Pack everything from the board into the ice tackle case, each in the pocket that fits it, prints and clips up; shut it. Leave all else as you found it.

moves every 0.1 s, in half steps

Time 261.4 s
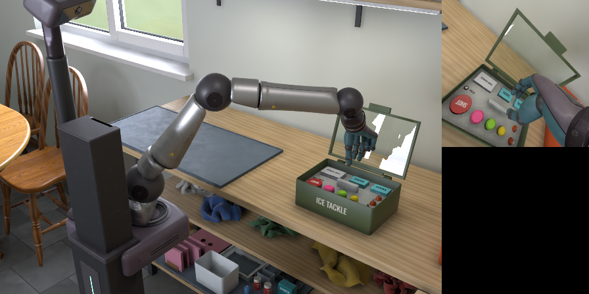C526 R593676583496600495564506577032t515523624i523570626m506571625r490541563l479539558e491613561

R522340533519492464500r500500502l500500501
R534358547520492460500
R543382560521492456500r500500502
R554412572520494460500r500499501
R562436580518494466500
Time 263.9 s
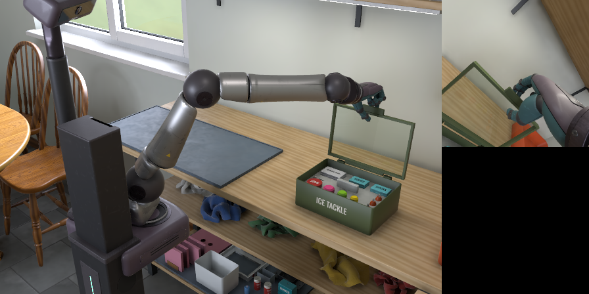C526 R607647601546586522552454572032t515523624i523571626m506571626r490540566l479539560e484609555

R422502415514510502500e415460471
R426510418514508502500
R428522423513506504500
R430532426513506504500
R435544429513504504500
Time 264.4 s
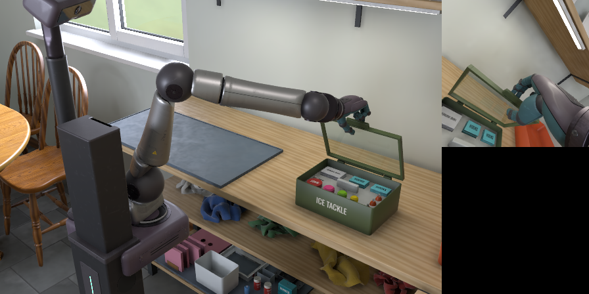C526 R592650585547584528556448564032t515523624i523571626m506571626r490540566l479539560e469602550

R440554435514502502500
R447566439514498502500
R450574444514498502500
R456584450514496502500
R460588457512496501500
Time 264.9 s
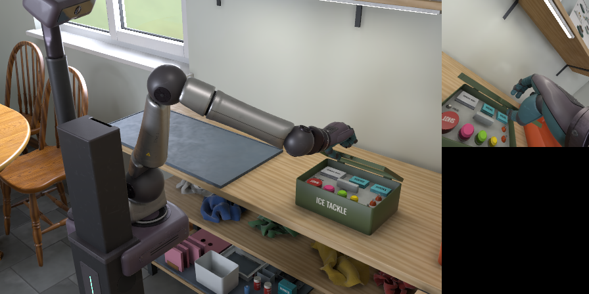C526 R580665572546581537557441558033t515523624i523570626m506571626r490540566l479539560e464602545

R469588464510494501500
R475584472508494500500
R483574480508494500500
R487566488506494500500
R492556491504496499500
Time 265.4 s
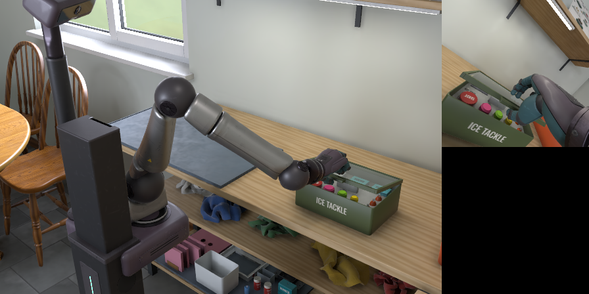C526 R576681567544578544555438556033t515522624i523570626m506571626r490540566l479539560e469607536

R493548494504496499500
R495542496
R496536499502496499500t500502500
R498530499
R498526499502498499500
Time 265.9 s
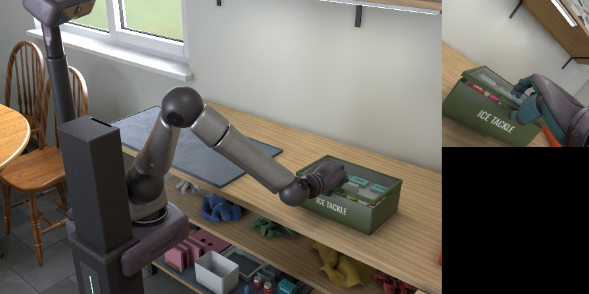C526 R575690566544577546553436556033t515522624i523570626m506571626r490540566l479539560e473611530

R499522502502498499500
R499518502
R499510502t500503500
Rt500503500
hold
hold
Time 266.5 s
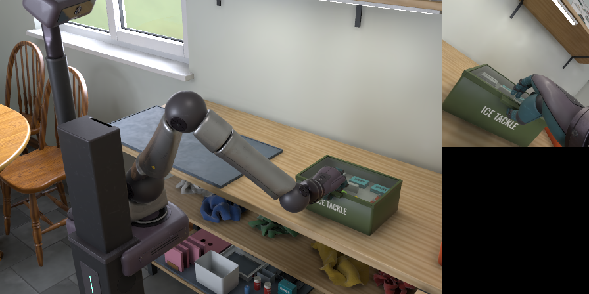C526 R575693566544577547552436556031t515524625i523570626m506571626r490540566l479539560e475613528

hold
hold
R499500502
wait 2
R487500488t500500499
R472498473t500498500i500501500m500501500
R462486460
R460470459t500495500i500504500m500504500e471476523
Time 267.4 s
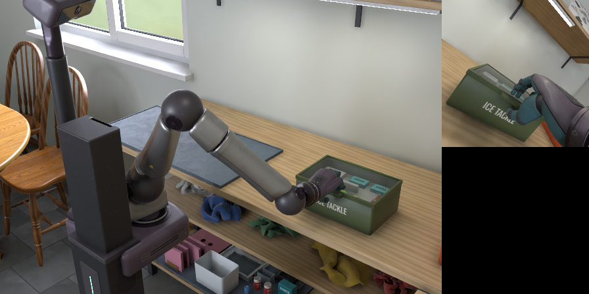C526 R572692563544576547552436556033t515523624i523571626m506571626r490540566l479539560e473612528

R468448466e467468536
R476432476t500495500i500505500m500504500e467464549
R482420484t500496500i500504500m500504500e466466546
R484418485t500495500i500505500m500505500e464470544
R485420487t500496500e469474543
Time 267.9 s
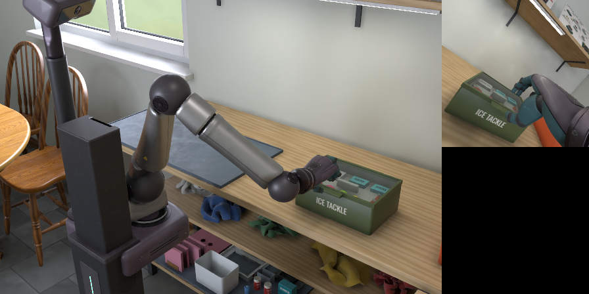C526 R567678557544577547552436556047t515516624i523578626m506578626r490540566l479539560e466605537

R487428488t500496500i500503500m500503500e475478543
R490444491e482484534
R491460493
R495478496
hold
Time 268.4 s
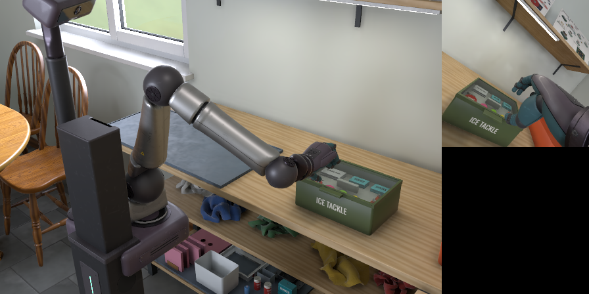C526 R565668555544577547552436556052t515513624i523580626m506580626r490540566l479539560e462602543

hold
hold
hold
hold
hold
